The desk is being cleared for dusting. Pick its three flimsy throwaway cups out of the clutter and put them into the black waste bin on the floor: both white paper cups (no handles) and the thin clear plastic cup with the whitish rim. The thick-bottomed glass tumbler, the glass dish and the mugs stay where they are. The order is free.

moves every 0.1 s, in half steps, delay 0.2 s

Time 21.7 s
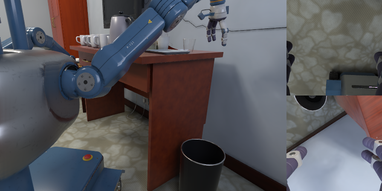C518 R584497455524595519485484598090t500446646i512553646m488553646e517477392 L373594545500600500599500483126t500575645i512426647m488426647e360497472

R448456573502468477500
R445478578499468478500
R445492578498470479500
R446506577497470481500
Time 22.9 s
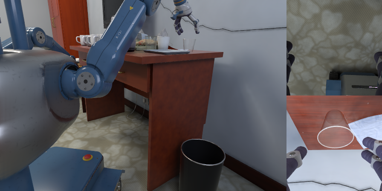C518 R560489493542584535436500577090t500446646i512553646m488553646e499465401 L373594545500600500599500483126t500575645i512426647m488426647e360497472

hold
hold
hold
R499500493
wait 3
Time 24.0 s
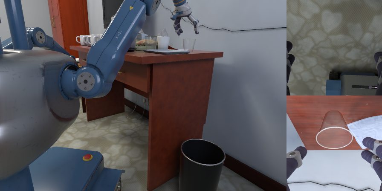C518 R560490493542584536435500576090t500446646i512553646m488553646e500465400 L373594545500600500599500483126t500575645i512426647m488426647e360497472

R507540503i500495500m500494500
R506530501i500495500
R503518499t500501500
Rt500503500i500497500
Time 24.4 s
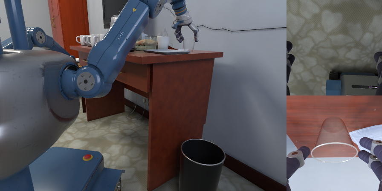C518 R562499495542584536435500576078t500452646i512547646m488547646e503467400 L373594545500600500599500483126t500575645i512426647m488426647e360497472

hold
R498498495t500504500i500495500m500495500
Rt500503500i500495500
Rt500504500i500495500m500495500
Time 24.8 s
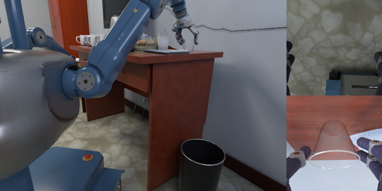C518 R563502495541584536435500576073t500453646i512544646m488544646e504468400 L373594545500600500599500483126t500575645i512426647m488426647e360497472

Rt500505500i500495500m500495500
Ri500495500m500495500
Rt500500499i500495500m500500501
Rt500499500i500495500
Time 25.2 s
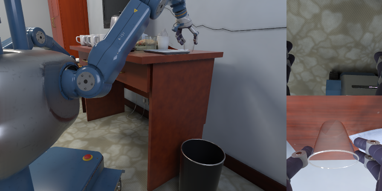C518 R563502495541584536435500576064t500458646i512538646m488539646e504468400 L373594545500600500599500483126t500575645i512426647m488426647e360497472

Rt500501500i500499500m500499500
Rt500504500m500497499
Rt500505500
Ri500499500
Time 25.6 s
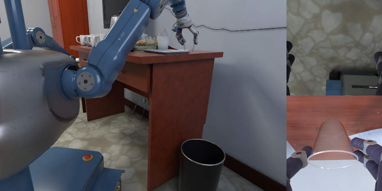C518 R563502495541584536435500576062t500457645i512535647m488539647e504468400 L373594545500600500599500483126t500575645i512426647m488426647e360497472

Ri500498500
hold
Rm500497500
hold
R500496496
R501478494
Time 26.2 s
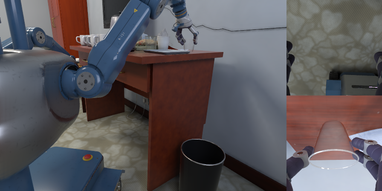C518 R563502495541584536435500576060t500459646i512535647m488538646e504468400 L373594545500600500599500483126t500575645i512426647m488426647e360497472

R506458487500502500500
R515442472498508504500
R525440454499512506500
R539452428501516512500t500503500i500497500
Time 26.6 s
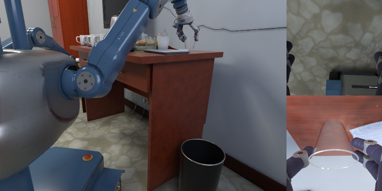C518 R564496494542584535436500577059t500460646i512535647m488537647e503467401 L373594545500600500599500483126t500575645i512426647m488426647e360497472

R551474407500520515500
R560500395498522519500
R557520398496522523500
R553542401497522525500
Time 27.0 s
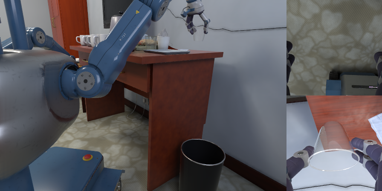C518 R573488479538588530446494584058t500460646i512535647m488537647e505469400 L373594545500600500599500483126t500575645i512426647m488426647e360497472

R548560408497522527500
R543578418497520527500
R536590430494520528500
R528600442493518530500
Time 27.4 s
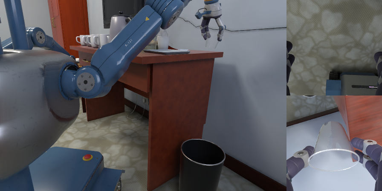C518 R582495462527593525459488590058t500460646i512534647m488537647e515475394 L373594545500600500599500483126t500575645i512426647m488426647e360497472

R520606450493516530500
R516612459493516530500
R511614466494516528500
R506614472493514525500
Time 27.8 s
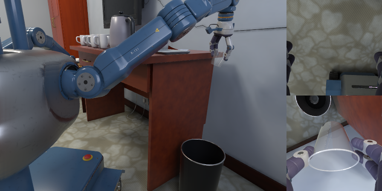C518 R589519450507598519475484595058t500460646i512534647m488537647e524485389 L373594545500600500599500483126t500575645i512426647m488426647e360497472

R501616474493514525500
R497616477494514524500
R495618478496516524500
R492614479496516523500
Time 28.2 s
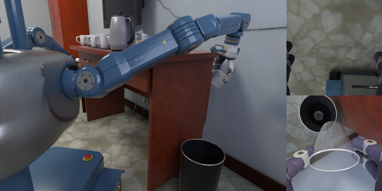C518 R591539445492599515487485598058t500460646i512534647m488537647e531496388 L373594545500600500599500483126t500575645i512426647m488426647e360497472

R489614480497516521500
R487612481499514517500
R484612482499514517500
R481612483498516514500
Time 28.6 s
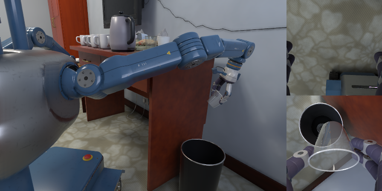C518 R590567442476596513502487599058t500460646i512534647m488537647e536508389 L373594545500600500599500483126t500575645i512426647m488426647e360497472

R480616482499518513500
R480610482500516509500
R478610481499518506500
R477610483500518504500
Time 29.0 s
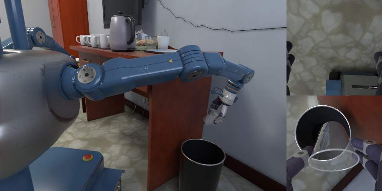C518 R588591440467593516515489598058t500460646i512534647m488537647e538518389 L373594545500600500599500483126t500575645i512426647m488426647e360497472

R474612484500520504500
R474610484500520500500
R475610487499522497500
R477606488499524493500
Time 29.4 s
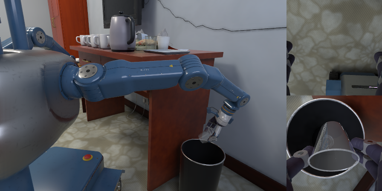C518 R584616437466592519528490596058t500460646i512534647m488537647e539525390 L373594545500600500599500483126t500575645i512426647m488426647e360497472

R476610489498524490500
R478608490497526488500
R482608492495526487500
R485598493494524484500
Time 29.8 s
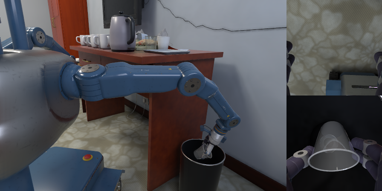C518 R580639436473594523543490590058t500460646i512534647m488537647e539531394 L373594545500600500599500483126t500575645i512426647m488426647e360497472

R489584495494522484500
R491570496496520485500
R493558497497516488500t500502500
R495544498496512489500t500501500i500499500m500499500
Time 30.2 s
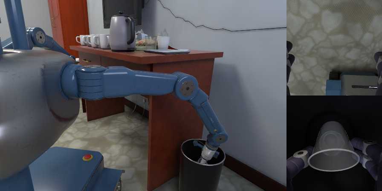C518 R578660434487597522556489582058t500460646i512534647m488537647e536540404 L373594545500600500599500483126t500575645i512426647m488426647e360497472

R496530500497508492500t500499500i500501500m500501500
R496514500t500497500i500504500m500504500
R498502499501502498500t500495500i500506500m500506500
Rt500489500i500514500m500511500
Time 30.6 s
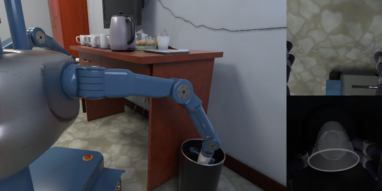C518 R578669434495598520562487578060t500459646i512535647m488537647e533546410 L373594545500600500599500483126t500575645i512426647m488426647e360497472

Rt500492500i500512500
hold
hold
R498496499
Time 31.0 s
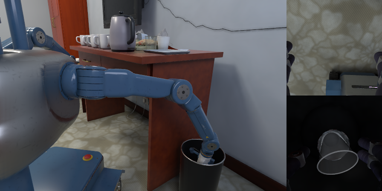C518 R578669434495598521562487577080t500450646i512547647m488547647e533547410 L373594545500600500599500483126t500575645i512426647m488426647e360497472

R497494501
hold
hold
hold
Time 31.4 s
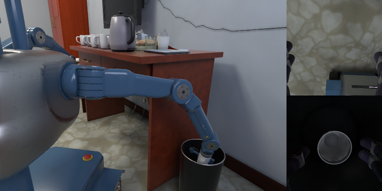C518 R577669435495598521562487577082t500450646i512549647m488548647e533547410 L373594545500600500599500483126t500575645i512426647m488426647e360497472

R502476496499500502500
R505452494498500504500
R504426495499500506500
R502410496501496513500
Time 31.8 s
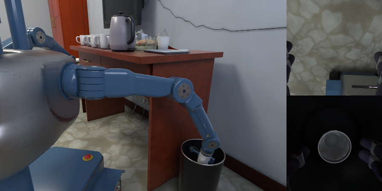C518 R577668435495598520562487577082t500450646i512549647m488548647e534545410 L373594545500600500599500483126t500575645i512426647m488426647e360497472

R500394496501492522500
R502384490500490529500t500496500i500504500m500505500
R504380486500490530500
R506374487499490528500m500504500
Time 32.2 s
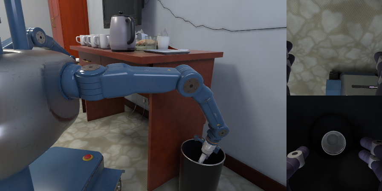C518 R578648434483596520561494579082t500450646i512549647m488549647e538534398 L373594545500600500599500483126t500575645i512426647m488426647e360497472

R506374492496490523500
R505376498496490518500
R505378502497492512500
R504376506498494505500
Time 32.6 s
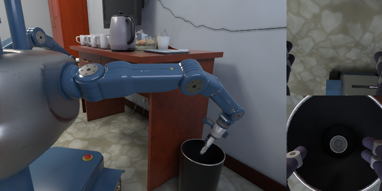C518 R580624433465592517555505583090t500446646i512553647m488553647e539529389 L373594545500600500599500483126t500575645i512426647m488426647e360497472

R504374506497494501500
R504376506496494498500
R503376508496496498500
R499378508495496496500
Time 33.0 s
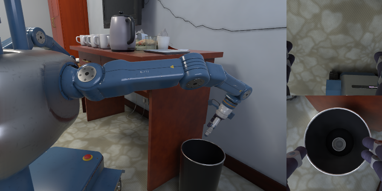C518 R583601435461591514552509585090t500446646i512553647m488553647e539524386 L373594545500600500599500483126t500575645i512426647m488426647e360497472

R497378507497496492500
R493380506498496490500
R491382505498496490500
R490384507498498490500
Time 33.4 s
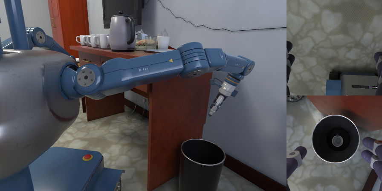C518 R585576438465593511550508586090t500446646i512553647m488553647e538515386 L373594545500600500599500483126t500575645i512426647m488426647e360497472

R489384506498498486500
R486384507498498484500
R485382509501498483500
R485386509501500483500
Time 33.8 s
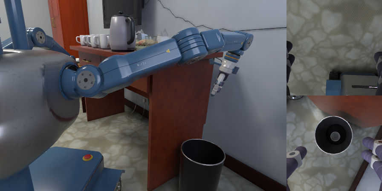C518 R584552441474596509549505587090t500446646i512553647m488553647e535504387 L373594545500600500599500483126t500575645i512426647m488426647e360497472

R482388512502500481500
R476386514503498479500
R474388515505498480500
R470390517505498478500
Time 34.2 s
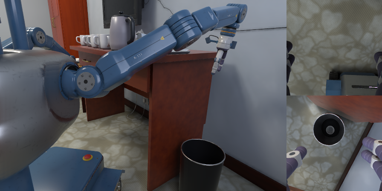C518 R582528444487599510549498587090t500446646i512553647m488553647e529492388 L373594545500600500599500483126t500575645i512426647m488426647e360497472

R465392524506498476500
R459396528506496476500
R451406535505494478500
R443414545505492478500
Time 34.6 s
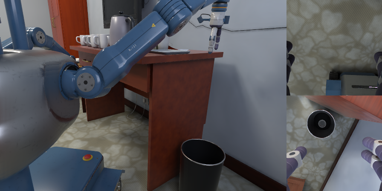C518 R577505449503599513546487588090t500446646i512553647m488553647e520481390 L373594545500600500599500483126t500575645i512426647m488426647e360497472

R433426556505488480500
R428440564504484482500
R422460572502482486500
R418472575501482487500
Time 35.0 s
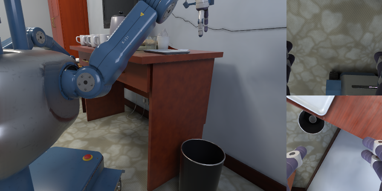C518 R566488460517597517537478590090t500446646i512553647m488553647e510471394 L373594545500600500599500483126t500575645i512426647m488426647e360497472

R419482578501480487500
R419490578500480489500
R419498578500480489500
R423502575500482489500
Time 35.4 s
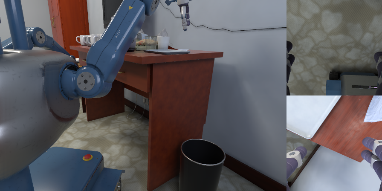C518 R549482477524595519522475594090t500446646i512553647m488553647e499465401 L373594545500600500599500483126t500575645i512426647m488426647e360497472

R431504566501484492500
R437506557501484492500
R447508549501488494500
R455508537502490495500
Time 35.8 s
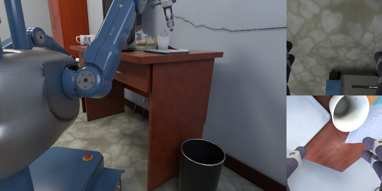C518 R534482493529593522508475596090t500446646i512553647m488553647e489463410 L373594545500600500599500483126t500575645i512426647m488426647e360497472

R468506527502492496500
R475504517501494498500
R488502508
R496502500
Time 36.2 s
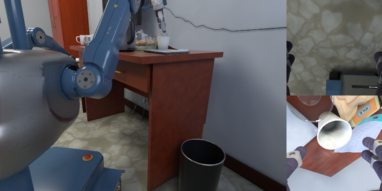C518 R526483501531592524501474597090t500446646i512553647m488553647e483463414 L373594545500600500599500483126t500575645i512426647m488426647e360497472

hold
hold
hold
hold
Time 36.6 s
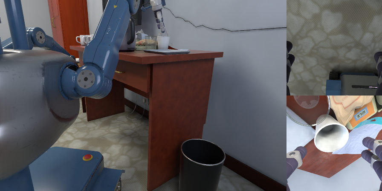C518 R525484502530592525500474597090t500446646i512553647m488553647e482463416 L373594545500600500599500483126t500575645i512426647m488426647e360497472

R499502493501500498500
hold
hold
hold
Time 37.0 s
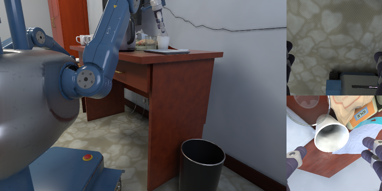C518 R525484502531592525500474597090t500446646i512553647m488553647e482463415 L373594545500600500599500483126t500575645i512426647m488426647e360497472

R502514495
R506528496
R507538499
R506544501t500506500i500496500m500495500
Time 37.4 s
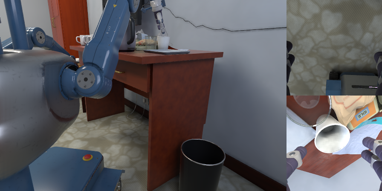C518 R526486502531592525500474597090t500446646i512553647m488553647e482462414 L373594545500600500599500483126t500575645i512426647m488426647e360497472

R505544502
R506538501i500491500
R504530500i500496500m500495500
R503522499i500496500m500495500
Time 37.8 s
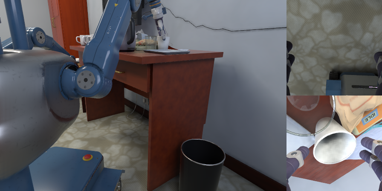C518 R527493503531592525500474597083t500450646i512550647m488550647e484462412 L373594545500600500599500483126t500575645i512426647m488426647e360497472

R501512498t500501500i500497500m500495500
Rt500502500
Rt500503500
Rt500504500i500495500m500495500
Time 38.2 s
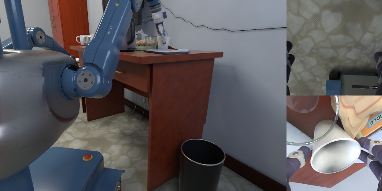C518 R528498504531592525500474597076t500452646i512545647m488545647e485462411 L373594545500600500599500483126t500575645i512426647m488426647e360497472

hold
Rt500503500i500495500m500495500
Rt500499500i500495500m500495500
Ri500495500m500501500
